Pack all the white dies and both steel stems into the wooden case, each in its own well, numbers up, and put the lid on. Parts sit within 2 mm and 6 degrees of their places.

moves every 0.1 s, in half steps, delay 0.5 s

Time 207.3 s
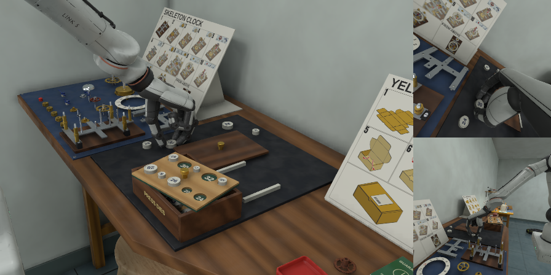C527 R474629507499600500587500550023t522545676i533588678m509590678r486558587l470557578e398501422

R517456414r500501499l501500499
R521466406m500497499
R521472404r500501499
R521476404
R522478402
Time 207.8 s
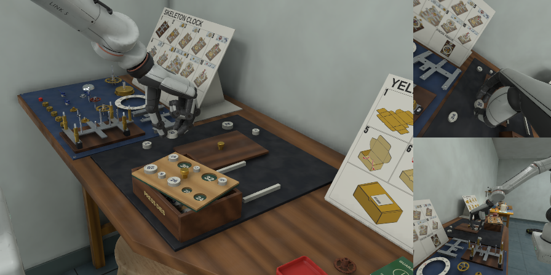C527 R476617499500600501587500550023t522545676i534588678m509590678r486559585l469558577e392498414

R522482402
R520486408
R518492420
R513500441
R508510465
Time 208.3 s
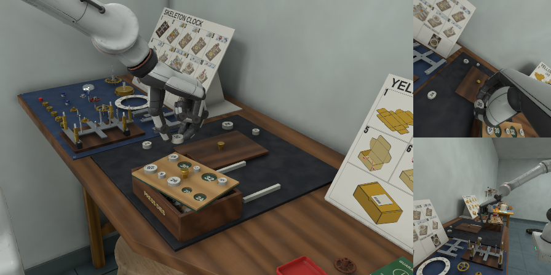C527 R481609474499600502587500550023t522545676i534588678m509590678r486559584l470558577e382496401

R503514484
R501510494
hold
hold
hold
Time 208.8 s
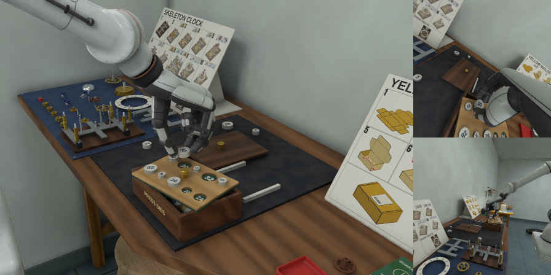C527 R485606454499600502587500550023t522545676i534588678m509590678r486559584l470558577e374496397

hold
hold
hold
R500500500
hold
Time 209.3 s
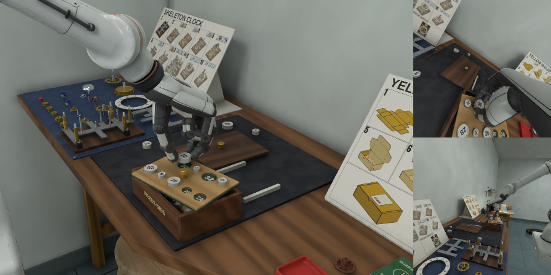C527 R486608453499600501587500550023t522545676i534588678m509590678r486559584l470558577e375496398

hold
hold
R500506500
R500512500
R500514500
R500510500
R500506500
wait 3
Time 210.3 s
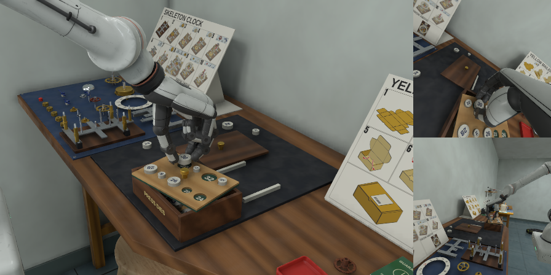C527 R486610453499600501587500550023t522545676i534588678m509590678r486559584l470558577e376496398

Rt500502500m500499500
R498500498t500499500i500499500m500499500
Ri500501500m500501500
Rt500499500i500502500m500502500
R500500500t500498500i500503500m500503500
Ri500503500m500503500
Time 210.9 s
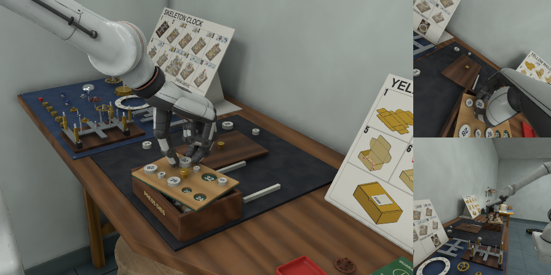C527 R486611453499600501587500550023t522545676i534588678m509590678r486559584l470558577e377496398

Rt500498500m500501500
Rt500498500
Rm500499500
R498498498t501498500
R500488502t501495500i500504500m500502500r500499502l500499502
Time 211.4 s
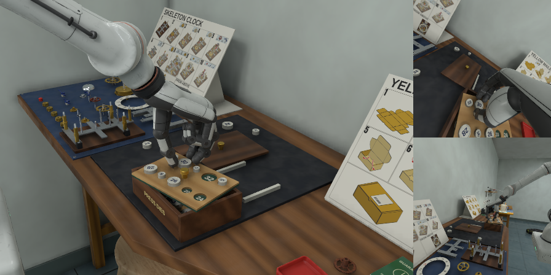C527 R486611453499600501587500550027t521543677i534591678m509592678r486559584l470558577e377496398

R502472509t500496500m500503500r500498504l501498504
R510468529t500498500r500497505l500498506
R521476562r500498504l501499505
R528494584r500500503
R532506595r500500503l501500502
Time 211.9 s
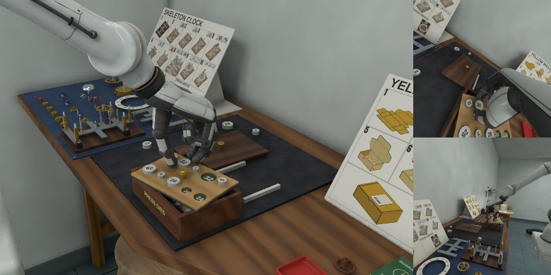C527 R486611453499600501587500550031t522540677i534592678m509593678r486559584l470558577e377496398

R532514597
R532516597r500500502l500500501
R532518597
R530520595
R532520597
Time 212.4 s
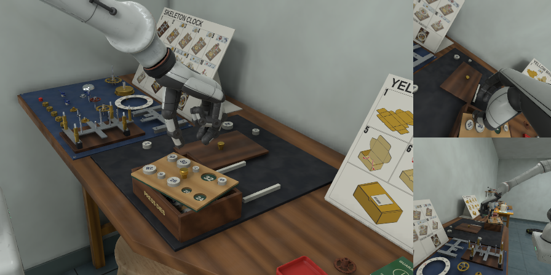C527 R491606468499600500587501550037t522537677i534596678m509595678r486557591l470555583e383496401

R530518595
R530518595
R533520593
R533520593
R531518593
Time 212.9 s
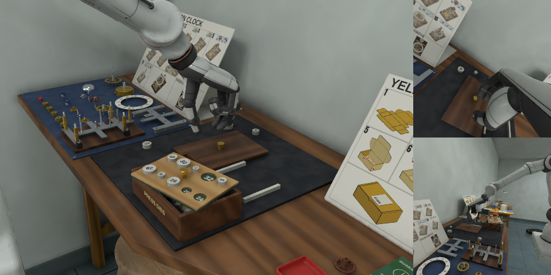C527 R500612494498600499587502550037t522537677i534596678m509595678r486557593l470555585e400500415

R529516582
R524514567
R516512547
R510508529
R505504513
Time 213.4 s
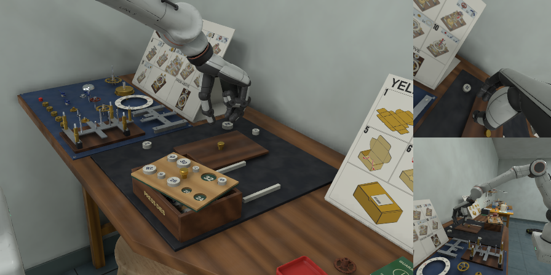C527 R509617521498600499587502550037t522537677i534596678m509595678r486557593l470555585e414510433

hold
hold
hold
hold
hold
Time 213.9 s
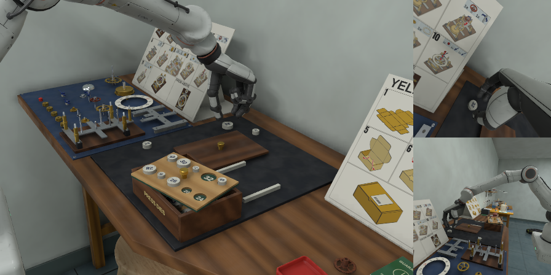C527 R514621536499600500587501550037t522537677i534596678m509595678r486557593l470555585e422520444

hold
hold
R501496496
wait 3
R495516503
R492532507
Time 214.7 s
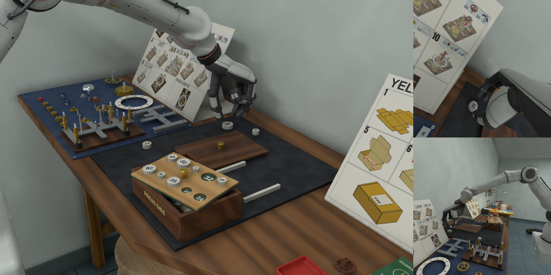C527 R514621536499600501587500550037t522537677i534596678m509595678r486557593l470555585e422521444

R493534505
R498522502
R498512498
R498506498
R498502498
R498502498
